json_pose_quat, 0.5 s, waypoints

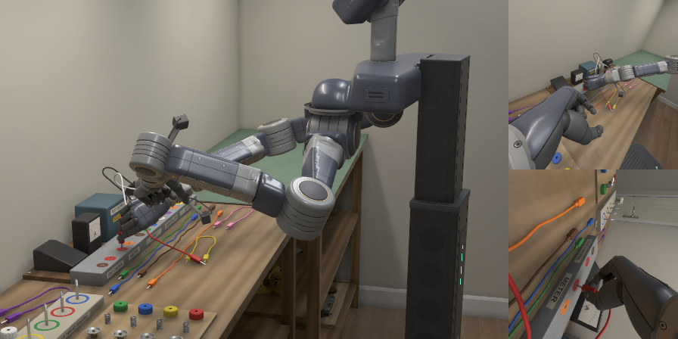R 609 255 72, 80 4 -60, -9 100 -4, 1, tips 17 35 124, 16 56 126, 7 45 62, -10 43 55, -22 42 51. L 357 419 241, -24 -67 -70, -94 34 0, 13, tips 15 -27 125, 15 -67 125, 6 -43 74, -10 -40 66, -21 -39 59. Base. Camera -427 1780 681, 40 -89 -24, -91 -41 0
{"right": {"position": [0.609, 0.255, 0.072], "rotation": [0.445, -0.047, 0.894, 0.001], "gripper": 0.001, "thumb": [0.017, 0.035, 0.124], "index": [0.016, 0.056, 0.126], "middle": [0.007, 0.045, 0.062], "ring": [-0.010, 0.043, 0.055], "little": [-0.022, 0.042, 0.051]}, "left": {"position": [0.357, 0.419, 0.241], "rotation": [0.314, 0.530, -0.756, 0.222], "gripper": 0.013, "thumb": [0.015, -0.027, 0.125], "index": [0.015, -0.067, 0.125], "middle": [0.006, -0.043, 0.074], "ring": [-0.010, -0.040, 0.066], "little": [-0.021, -0.039, 0.059]}, "base": [0.000, 0.000, 0.000]}

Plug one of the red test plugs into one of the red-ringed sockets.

{"right": {"position": [0.608, 0.255, 0.070], "gripper": 0.000, "thumb": [0.017, 0.049, 0.119], "index": [0.019, 0.041, 0.120], "ring": [-0.011, 0.043, 0.056], "little": [-0.021, 0.041, 0.051]}, "left": {"position": [0.357, 0.420, 0.241], "thumb": [0.016, -0.027, 0.124], "ring": [-0.010, -0.041, 0.065], "little": [-0.022, -0.039, 0.060]}}
